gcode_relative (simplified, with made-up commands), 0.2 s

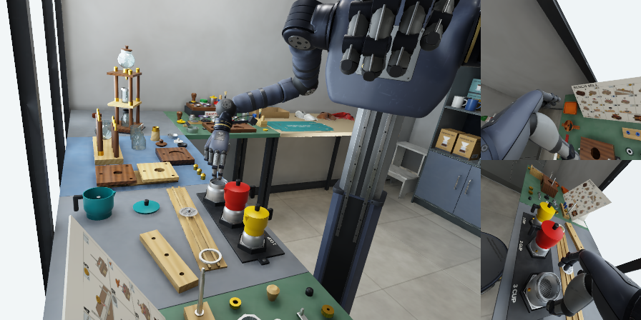R 91 -435 119, 0 0 -100, 92 38 0, 69, tips 15 5 124, 24 89 126, 6 89 125, -10 40 66, -21 39 60. L 630 39 536, 0 0 -100, -100 0 0, 96, tips 15 12 123, 21 -106 124, 4 -106 125, -13 -107 122, -28 -104 102. Base. Camera 949 86 538, -83 -43 -35, -50 86 11

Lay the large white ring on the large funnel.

T1 G91 G1 X4.4 Y3.5 Z22.9 A-0.5 B0.0 C-0.9 S68.1
